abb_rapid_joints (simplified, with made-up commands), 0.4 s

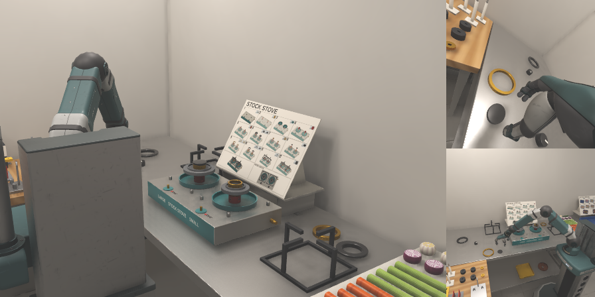R joints 35 44 92 7 0, 599 -360 94, -1 0 -100, 82 -57 -1, 66, tips 15 6 124, 24 87 125, 7 87 125. Torso joints 684. Base. Camera -1035 274 695, 79 -54 -29, -56 -83 1
MoveAbsJ [35.1,44.4,92.0,6.9,-0.4], v10, fine, tool0;
g_MoveTo 66.1;
Set_thumb [15.0,6.2,124.2];
Set_index [24.2,87.3,125.4];
Set_middle [6.9,87.3,125.4];
Set_torso [684.3];
Set_base [0.0,0.0,0.0];

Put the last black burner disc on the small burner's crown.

MoveAbsJ [33.8,50.5,90.2,2.4,0.0], v150, fine, tool0;
g_MoveTo 66.5;
Set_thumb [15.1,5.9,124.2];
Set_index [24.1,87.5,125.4];
Set_middle [6.8,87.5,125.4];
Set_base [-0.3,0.0,0.0];
